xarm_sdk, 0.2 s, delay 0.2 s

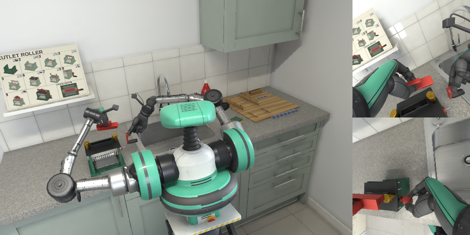R 500 200 1073, -42 76 -50, 71 -7 -70, 6, tips 15 31 124, 16 60 125, 6 45 62, -10 43 56, -22 42 51. L 499 306 1169, 38 -20 -90, -93 -5 -38, 8, tips 15 -33 124, 22 -55 126, 6 -57 125, -11 -45 118, -28 -52 110. Base. Camera -768 306 1805, 85 -26 -47, -32 -94 -7
right.set_servo_cartesian([499.8, 200.5, 1072.6, -125.7, -30.5, 49.1])
right.set_gripper_position(56)
right.move_thumb(15.2, 31.0, 123.9)
right.move_index(15.6, 59.7, 125.4)
right.move_middle(6.1, 44.9, 62.3)
right.move_ring(-9.7, 42.7, 55.7)
right.move_little(-21.9, 41.9, 50.8)
left.set_servo_cartesian([498.6, 306.3, 1168.9, -157.4, -11.8, -92.1])
left.set_gripper_position(70)
left.move_thumb(15.5, -32.9, 124.2)
left.move_index(21.5, -55.1, 125.6)
left.move_middle(5.8, -56.5, 125.0)
left.move_ring(-11.5, -45.5, 118.5)
left.move_little(-27.9, -52.4, 109.6)
base.move(0.0, 0.0, 0.0)

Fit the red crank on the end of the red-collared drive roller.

right.set_servo_cartesian([486.3, 206.9, 1009.6, -127.3, -31.6, 53.2])
right.set_gripper_position(0)
right.move_thumb(20.1, 67.8, 106.0)
right.move_index(22.6, 24.1, 106.1)
right.move_middle(6.0, 45.0, 62.2)
right.move_ring(-9.8, 42.9, 55.4)
right.move_little(-21.4, 41.3, 51.6)
left.set_servo_cartesian([498.8, 306.3, 1168.9, -157.4, -11.8, -92.1])
left.set_gripper_position(0)
left.move_thumb(18.8, -67.0, 108.1)
left.move_index(19.2, -31.6, 113.8)
left.move_middle(4.5, -44.9, 118.6)
left.move_ring(-11.4, -44.7, 117.8)
left.move_little(-27.8, -52.4, 109.6)
base.move(0.0, -0.1, 0.0)
